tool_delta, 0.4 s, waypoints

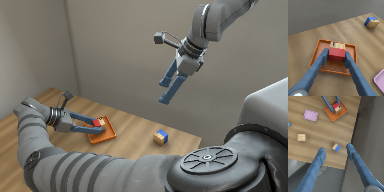R 78 415 611, -34 92 18, 5 -17 98, 60. L -172 642 686, 74 57 36, 44 0 -90, 38. Camera 672, 2 58 81, 100 -3 0

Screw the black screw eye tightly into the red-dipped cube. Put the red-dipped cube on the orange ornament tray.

R500500500 L497500502500500500462
